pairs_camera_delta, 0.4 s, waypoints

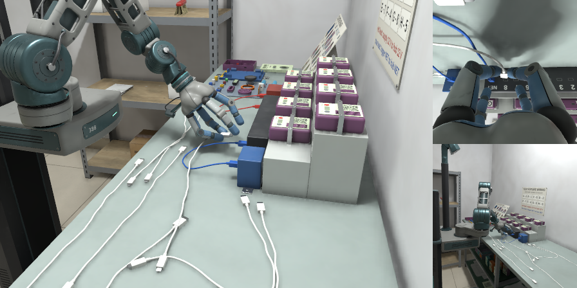R 23 -38 1043, 66 74 14, 70 -67 26, 53, tips 0 -23 157, 18 0 156, 0 49 164, -60 0 165. Base. Camera 1276, -1 -90 -44

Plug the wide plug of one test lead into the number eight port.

position x=+0 y=+0 z=+0 rotation rx=+0.1 ry=-0.3 rz=+0.5 grip=-9 thumb thumb_x=+0 thumb_y=+9 thumb_z=-4 index index_x=-12 index_y=-1 index_z=-6 middle middle_x=+0 middle_y=+10 middle_z=-1 ring ring_x=-10 ring_y=+0 ring_z=-1 | base forward=+0 left=+0 turn_left=-0.1
